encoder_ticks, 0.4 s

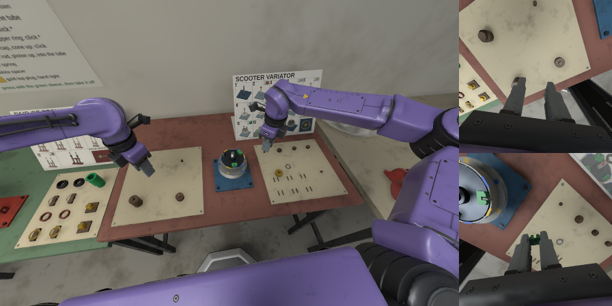R joints 116 51 66 108 73 100 -25, 484 -211 143, 0 -1 -100, 73 -69 1, 18. L joints 150 45 35 120 -34 -82 -146, 425 215 176, 0 0 -100, -62 -78 0, 34. Torso joints 703. Base. Head -9 53. Camera 124 -11 605, 60 -9 -80, -15 -99 0
3363,2630,2804,3274,2880,3182,1766,18,3760,2564,2446,3419,1661,1114,389,34,703,0,0,2048,1950,2647

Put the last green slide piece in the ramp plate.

3354,2436,2871,3192,2942,3190,1766,0,3760,2565,2446,3419,1661,1114,388,34,702,0,0,2048,1951,2647
